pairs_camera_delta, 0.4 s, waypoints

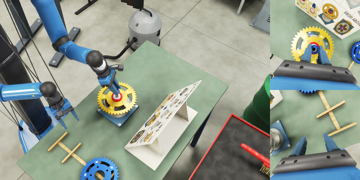R -326 163 1364, 32 74 59, -81 54 -24, 60. L -93 -4 1354, 40 61 68, -23 79 -57, 25. Base. Camera 2179, 1 -58 -82

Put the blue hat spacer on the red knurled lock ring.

R: position x=+0 y=+0 z=+0 | L: position x=+1 y=+1 z=+2 rotation rx=+0.5 ry=-0.2 rz=+0.1 grip=-25 | base forward=+0 left=+0 turn_left=+0.0
